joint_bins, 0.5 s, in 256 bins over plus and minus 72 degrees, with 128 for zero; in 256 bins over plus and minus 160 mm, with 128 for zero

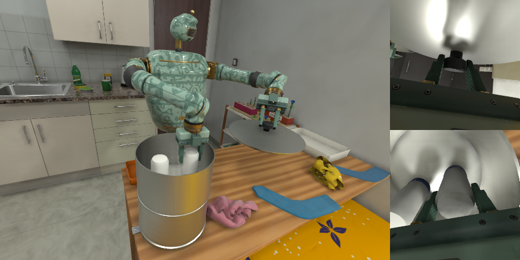R joints 94 18 -105 54 -109 96 -168, 582 -171 1171, -1 -1 -100, 12 99 -1, 61. L joints 88 31 -79 69 110 -59 2, 660 112 1307, 50 -55 -67, 75 67 2, 39. Torso joints 538. Base. Camera 1084 -448 1554, -79 45 -42, 46 88 8

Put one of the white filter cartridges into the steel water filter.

126 128 132 128 124 129 197 117 128 128 128 128 128 128 128 68 128 128 128 128
